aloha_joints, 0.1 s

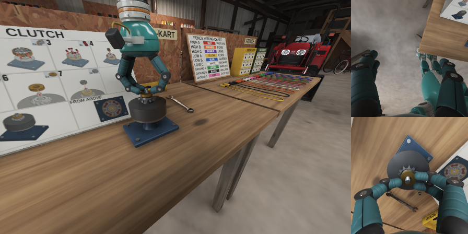R joints 85 69 -70 111 93 -87 29, 437 -227 114, 0 -1 -100, 86 51 -1, 22, tips 0 -23 130, 12 17 131, -12 15 130. L joints 131 79 -88 76 -64 115 -62, 445 355 426, 0 0 -100, 0 -100 0, 126, tips 0 75 145, 12 -74 147, -12 -74 147. Torso joints 475. Base. Head -46 30. Camera 171 -65 213, 60 -62 -50, -72 -70 0
[2.279, 1.386, -1.535, 1.335, -1.121, 1.999, -1.077, 1.00, 0.000, 0.075, 0.145, 0.012, -0.074, 0.147, -0.012, -0.074, 0.147, 1.488, 1.209, -1.227, 1.930, 1.621, -1.511, 0.512, 0.17, 0.000, -0.023, 0.130, 0.012, 0.017, 0.131, -0.012, 0.015, 0.130, 0.475, 0.000, 0.000, 0.000, -0.801, 0.519]

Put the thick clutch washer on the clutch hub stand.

[2.280, 1.386, -1.535, 1.336, -1.120, 1.999, -1.076, 1.00, 0.000, 0.075, 0.145, 0.012, -0.074, 0.147, -0.012, -0.074, 0.147, 1.495, 1.211, -1.223, 1.931, 1.629, -1.518, 0.513, 0.22, 0.000, -0.027, 0.130, 0.012, 0.021, 0.131, -0.012, 0.018, 0.130, 0.475, 0.000, 0.000, 0.000, -0.800, 0.518]
